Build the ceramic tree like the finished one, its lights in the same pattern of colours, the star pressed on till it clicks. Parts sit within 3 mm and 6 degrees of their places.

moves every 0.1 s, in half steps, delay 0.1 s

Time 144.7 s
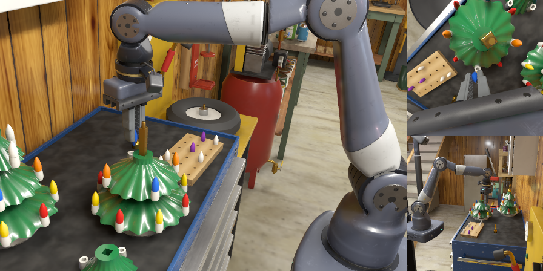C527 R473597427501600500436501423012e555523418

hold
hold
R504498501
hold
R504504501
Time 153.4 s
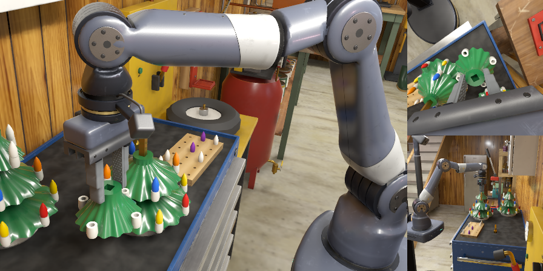C527 R473587373500600500448501414036e552526398

R532390532
R537408558500498500500
R535430584
R521456606
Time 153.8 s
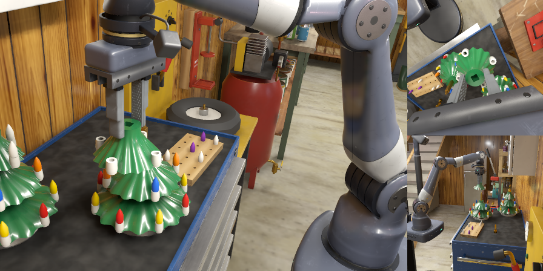C527 R480564384500600500449500414036e560521404

R510478618500498500500
R502498613
R498508597
R498514565
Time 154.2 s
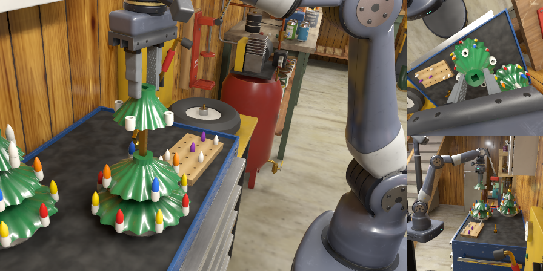C527 R481562407500600500450500414036e563519412

R500516534
R502510514
hold
hold
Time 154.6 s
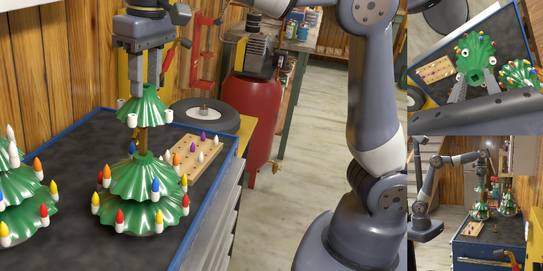C527 R480565412500600500450500414036e564519413

hold
R502500500
R502506500500498500500
R502508498
R502510498
R502510500
